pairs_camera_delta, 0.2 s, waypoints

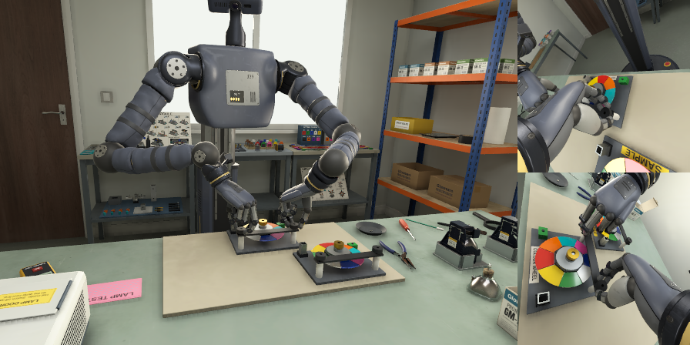R -47 152 889, -4 97 25, 93 13 -35, 18, tips 13 30 124, 24 62 126, 6 63 126, -10 40 60, -21 40 53. L 104 146 931, -3 97 24, 85 15 -50, 18, tips 17 -30 124, 24 -61 125, 7 -64 125, -9 -40 59, -21 -40 54. Base. Camera 444, 3 -97 -24

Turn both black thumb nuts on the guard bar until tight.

R: position x=+0 y=-1 z=+0 rotation rx=-1.4 ry=+20.7 rz=+5.1 grip=+1 thumb thumb_x=+1 thumb_y=-2 thumb_z=+0 index index_x=+0 index_y=+2 index_z=+0 middle middle_x=+0 middle_y=+1 middle_z=+0 ring ring_x=+0 ring_y=+0 ring_z=+1 little little_x=+0 little_y=+0 little_z=+2 | L: position x=+0 y=+0 z=-1 rotation rx=-0.4 ry=+20.3 rz=+5.6 grip=+1 thumb thumb_x=+0 thumb_y=+2 thumb_z=+0 index index_x=+0 index_y=-2 index_z=+0 middle middle_x=+0 middle_y=-2 middle_z=+0 ring ring_x=+0 ring_y=+0 ring_z=+1 little little_x=+1 little_y=+0 little_z=+1 | base forward=+0 left=+0 turn_left=+0.0
